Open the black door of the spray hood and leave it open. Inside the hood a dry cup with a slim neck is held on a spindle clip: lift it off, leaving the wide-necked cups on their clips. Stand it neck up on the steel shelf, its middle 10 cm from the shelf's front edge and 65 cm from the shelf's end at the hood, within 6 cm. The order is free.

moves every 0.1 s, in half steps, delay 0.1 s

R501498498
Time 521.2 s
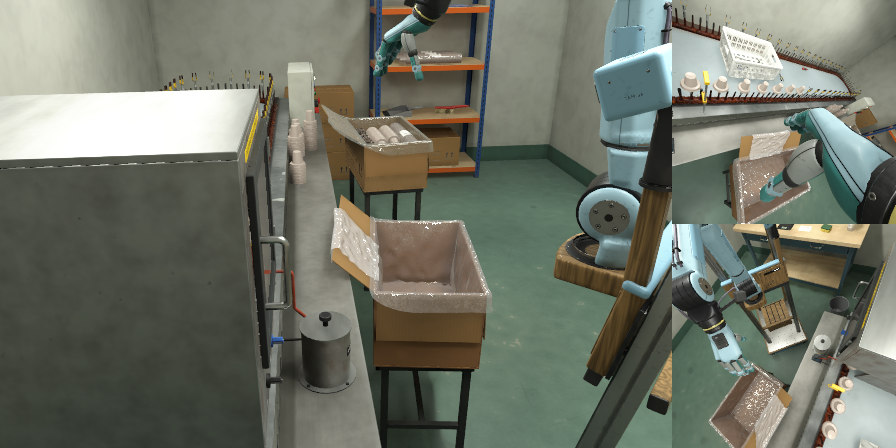C524 R536553585500600500425500566096t515488623i521606624m504606625r487607622l472604602e628497503

R492506485504494500500t500503501i500497501m500496500r500496500l500497501
R478516461509486500500t500507501i500493501m500493500r500493500l500495503
R461530432514478499500t500510501i500490501m500490500r500490500l500493504
R448538411519470499500t500511500i500490500m500490500r500490500
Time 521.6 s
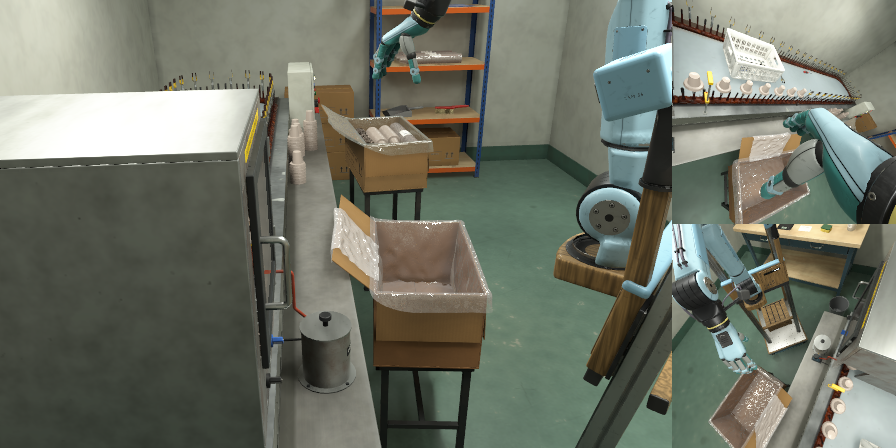C524 R535554583500600502423499563096t515491624i521602625m504602625r488602622l472601604e628497502

R441546398522464501500t500510500i500490500m500489500r500490500l501494503
R437550389524460501500t500510500i500490500m500489500r500490500l501493503
R437554385524460501500t500511500i500490500m500489500r500489500l500491503
R439554384524458501500t500511500i500490500m500489500r500489500l500490501
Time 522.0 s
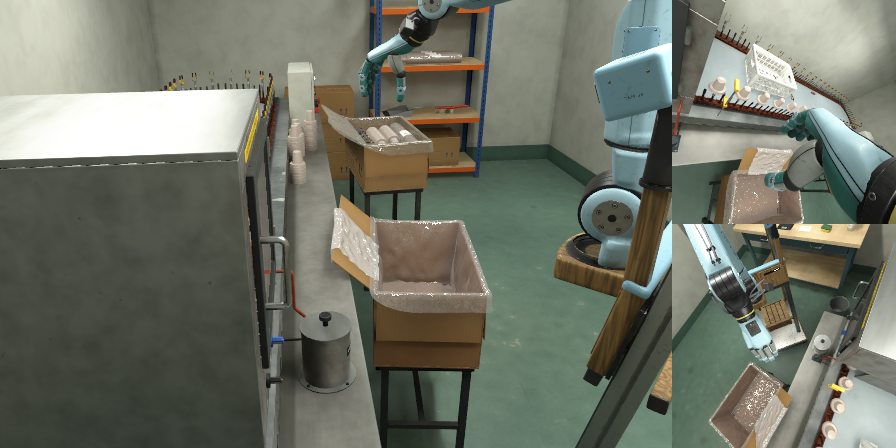C524 R524562566499599515411492545066t515506624i521586626m504587625r488588622l473592608e631497499

R441552385524458501500t500505500i500498500m500499500r500494500l500492500
R445552387523456503500t501516498i500492499m500496499r500496500l500494500
R445552389522456505500t500499500i500498500m500497500l500501500
R452550391522456505500t500499500i500499500m500499500l500498500
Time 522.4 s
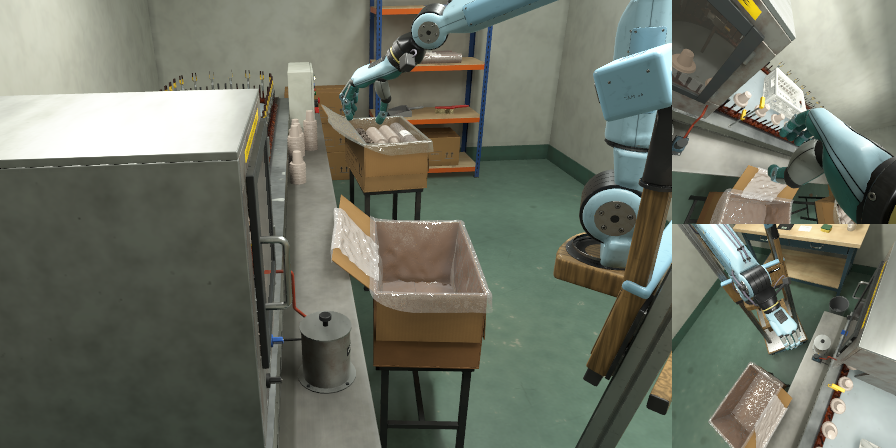C524 R514571548493596528403487521044t515520624i521577625m504580625r488579622l472581609e631497498

R455548392520456504500t499496500i500501500m500498500
R459546394520456506500m500499500
R464546397518454505500i500499500
R469544400517454507500
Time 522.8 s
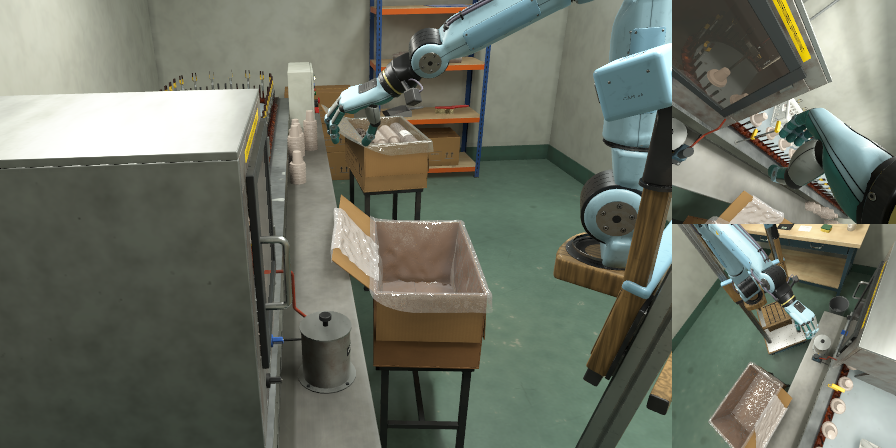C524 R506579532482592536402483494046t515517624i521578625m504578625r488578622l473580609e628497498

R473540402517454507500
R478538405516454508500t500500501
R480536406514454508500
R485536408514454508500
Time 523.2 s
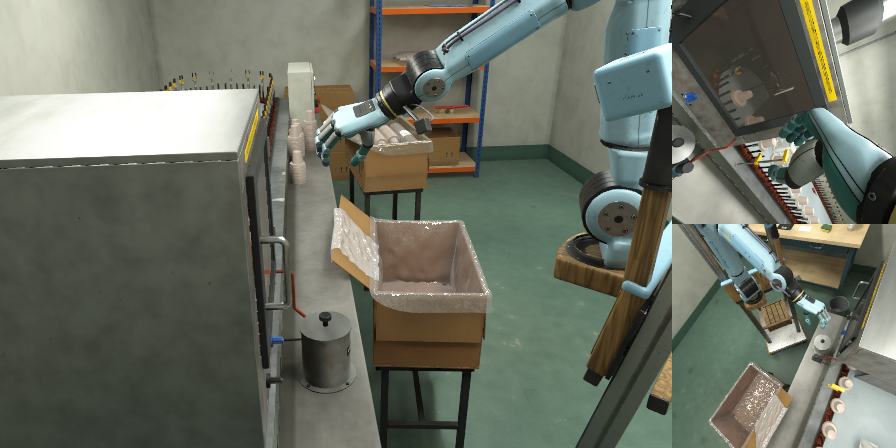C524 R501585516469587538407482467046t515516624i521577625m504578625r488578622l473580609e625497498

R489532410512452507500
R492530412511452506500
R494528413511452506500
R498528415511452506500
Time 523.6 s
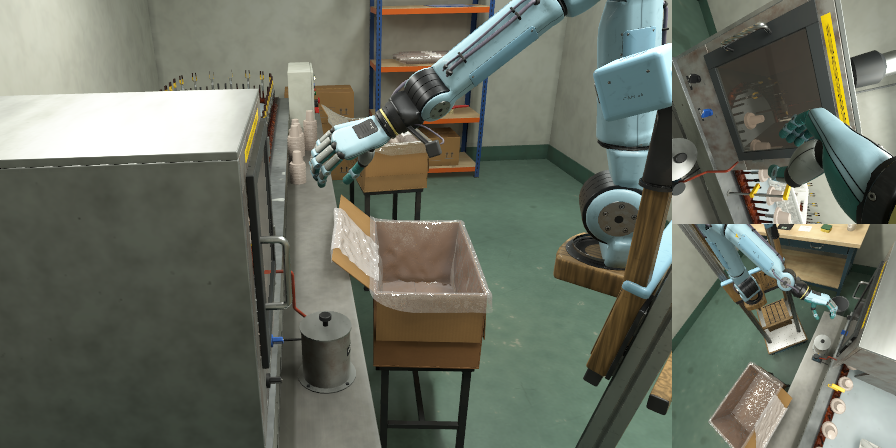C524 R498590502456583535420482443046t515517625i521577625m504578625r488578622l473580609e621498498

R500524419511452506500
R501522421511452506500
R502520424508452506500
R504520425508452506500
